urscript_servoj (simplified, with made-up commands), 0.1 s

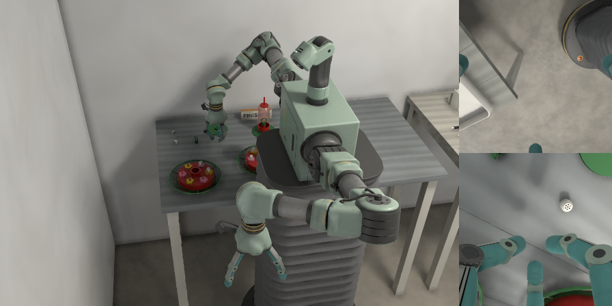R joints 46 93 -79 112 -121 68 3, 281 -520 69, 0 0 -100, -100 -2 0, 25, tips 0 -20 147, 18 10 146, -18 10 146. L joints 5 110 0 128 -101 98 -84, 303 421 317, 0 0 -100, 0 -100 0, 142, tips 0 82 147, 71 -41 147, -71 -41 147. Torso joints 486. Base. Camera 474 1263 1352, -11 -79 -61, -99 15 -2
right: servoj([0.7971, 1.6194, -1.3818, 1.9528, -2.1036, 1.1948, 0.0466])
right: rq_move(211)
right: set_thumb([0.000, -0.020, 0.147])
right: set_index([0.018, 0.010, 0.146])
right: set_middle([-0.018, 0.010, 0.146])
left: servoj([0.0805, 1.9149, -0.0070, 2.2360, -1.7702, 1.7037, -1.4638])
left: rq_move(0)
left: set_thumb([0.000, 0.082, 0.147])
left: set_index([0.071, -0.041, 0.147])
left: set_middle([-0.071, -0.041, 0.147])
set_torso([0.486])
set_base([0.000, 0.000, 0.0000])

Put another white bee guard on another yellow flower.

right: servoj([0.7675, 1.6608, -1.4078, 1.8293, -1.9770, 1.0979, -0.0726])
right: set_thumb([0.000, -0.020, 0.146])
right: set_index([0.018, 0.011, 0.146])
left: servoj([0.0779, 1.9154, -0.0055, 2.2352, -1.7701, 1.7032, -1.4639])
